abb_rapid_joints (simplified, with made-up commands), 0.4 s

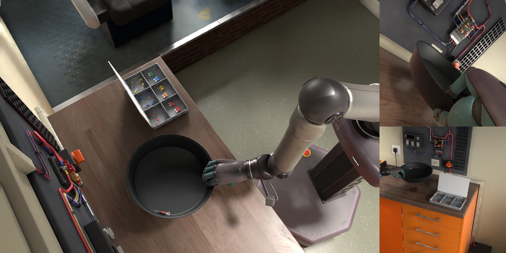R joints 0 54 4 121 20 -69 -9, 579 -22 99, 54 -20 -82, 80 -16 57, 0, tips 15 38 123, 17 51 125, 4 50 123, -12 49 121, -27 52 108. Torso joints 834. Camera 729 259 1247, -13 -39 -91, -94 33 -1
MoveAbsJ [0.0,54.3,4.1,121.4,19.5,-69.1,-9.0], v10, fine, tool0;
g_MoveTo 0.0;
Set_thumb [15.4,37.7,122.6];
Set_index [17.2,50.5,125.4];
Set_middle [3.8,49.7,123.2];
Set_ring [-12.5,48.9,120.8];
Set_little [-27.1,51.8,108.3];
Set_torso [834.1];

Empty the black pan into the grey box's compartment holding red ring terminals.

MoveAbsJ [4.3,59.5,6.0,117.2,8.6,-74.3,2.9], v80, fine, tool0;
Set_thumb [17.1,64.3,109.7];
Set_index [19.5,37.4,120.4];
Set_middle [4.3,43.9,119.4];
Set_ring [-11.4,44.2,118.4];
Set_little [-27.1,51.6,108.2];
